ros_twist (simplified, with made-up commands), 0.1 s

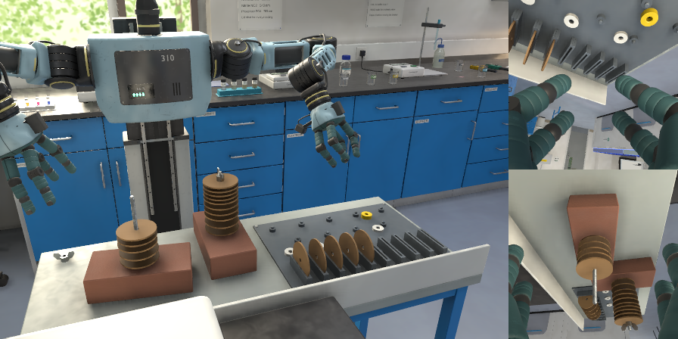R 522 -231 224, 7 37 -93, -99 17 0, 112, tips 19 -66 131, 19 66 131, -19 66 131, -19 -66 131. L 463 395 181, 57 23 -79, -51 85 -11, 35, tips 18 26 131, 19 -26 131, -19 -26 131, -19 26 131. Base. Camera 1255 -88 534, -87 28 -39, 31 95 0

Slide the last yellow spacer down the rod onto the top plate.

right_twist: {linear: {x: 0.000, y: 0.000, z: 0.000}, angular: {x: 0.00, y: 0.00, z: 0.00}}
right_gripper: {position: 0.112}
right_thumb: {thumb_x: 0.000, thumb_y: 0.000, thumb_z: 0.000}
right_index: {index_x: 0.000, index_y: 0.000, index_z: 0.000}
right_middle: {middle_x: 0.000, middle_y: 0.000, middle_z: 0.000}
right_ring: {ring_x: 0.000, ring_y: 0.000, ring_z: 0.000}
left_twist: {linear: {x: -0.001, y: 0.186, z: -0.203}, angular: {x: 0.21, y: 0.15, z: -0.03}}
left_gripper: {position: 0.036}
left_thumb: {thumb_x: 0.000, thumb_y: 0.000, thumb_z: 0.000}
left_index: {index_x: 0.000, index_y: 0.000, index_z: 0.000}
left_middle: {middle_x: 0.000, middle_y: 0.000, middle_z: 0.000}
left_ring: {ring_x: 0.000, ring_y: 0.000, ring_z: 0.000}
cmd_vel: {linear: {x: 0.000, y: 0.000}, angular: {z: 0.00}}
